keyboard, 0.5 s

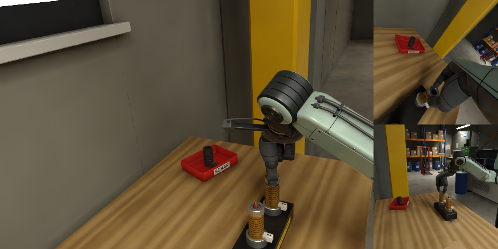R 153 406 604, -1 100 0, 26 0 97, 15, tips 19 33 149, 20 79 150, 9 54 75, -13 51 67. Base. Camera 553, -5 39 92, 99 11 0

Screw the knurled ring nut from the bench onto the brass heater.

> r1 e17 x15
